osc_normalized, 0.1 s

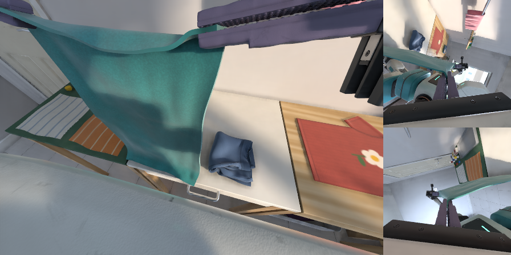R 287 34 1239, 5 97 -25, -42 -20 -88, 4. L 288 280 1239, 4 -97 -25, 42 -21 88, 4. Base. Head 14 54. Camera 141 18 1283, 57 14 -81, 25 -97 0

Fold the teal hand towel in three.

[0.055, -0.003, -0.050, -0.027, 0.000, -0.005, 0.91, 0.054, -0.001, -0.052, 0.027, 0.000, -0.002, 0.90, 0.000, 0.000, 0.000, 0.000, 0.000]
